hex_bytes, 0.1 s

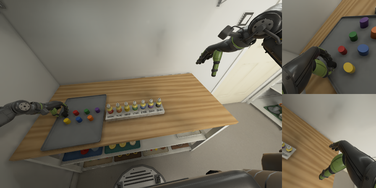R 319 239 419, 0 100 0, -15 0 99, 96, tips 15 -12 123, 21 106 124, 4 106 125, -13 107 122, -28 104 102. L -525 545 353, -1 100 0, -20 0 -98, 20, tips 15 -29 124, 24 -66 125, 6 -64 125, -9 -40 61, -21 -40 55. Base. Camera 1359, 0 71 70, 100 0 0

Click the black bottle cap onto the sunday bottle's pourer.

8008008008008008000008008008008008008008008008008008008008008008008097F97A3800800800F248008008008008008008008008008008008007F47FD7F5800800800
